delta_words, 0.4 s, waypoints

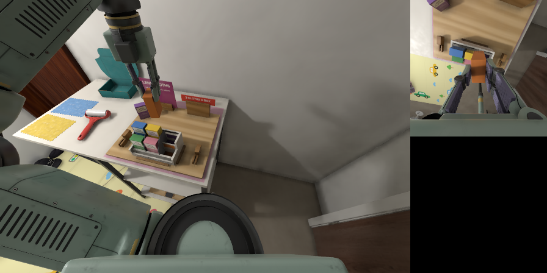R -162 227 352, 0 100 0, 100 0 0, 27. Base. Camera 501, 0 78 63, 100 0 0

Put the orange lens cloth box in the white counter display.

R right 7 near 23 ccw 29 close 2 B500500500
